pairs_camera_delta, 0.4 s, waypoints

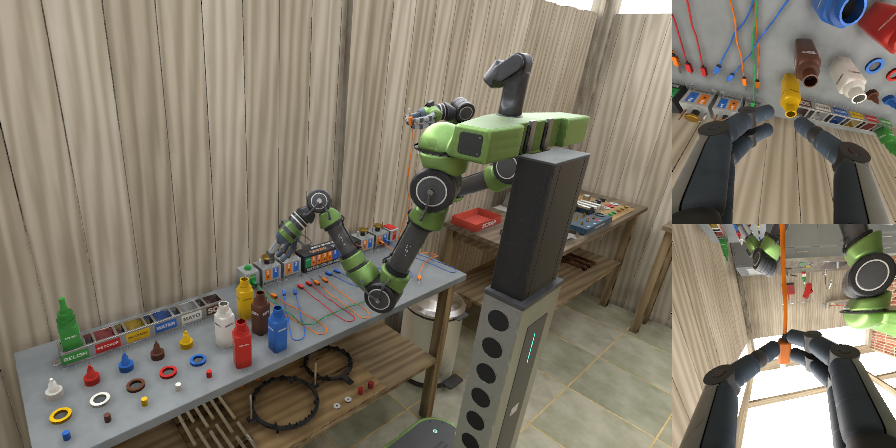R 264 -349 1476, -65 41 -64, 75 28 -60, 6, tips 0 -12 143, 12 11 146, -12 12 146. L -189 108 1382, -41 72 56, -61 24 -76, 22, tips 0 20 145, 12 -19 147, -12 -19 147. Base. Camera 902, 5 -92 -38

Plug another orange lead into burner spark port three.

R: position x=-2 y=+59 z=+113 rotation rx=-6.6 ry=+7.0 rz=-5.0 grip=-6 thumb thumb_x=+0 thumb_y=+15 thumb_z=-7 index index_x=+0 index_y=-14 index_z=-6 middle middle_x=+0 middle_y=-14 middle_z=-6 | L: position x=+0 y=+0 z=+0 grip=+1 thumb thumb_x=+0 thumb_y=+0 thumb_z=+0 index index_x=+0 index_y=+0 index_z=+0 middle middle_x=+0 middle_y=+0 middle_z=+0 | base forward=+0 left=+0 turn_left=+0.0
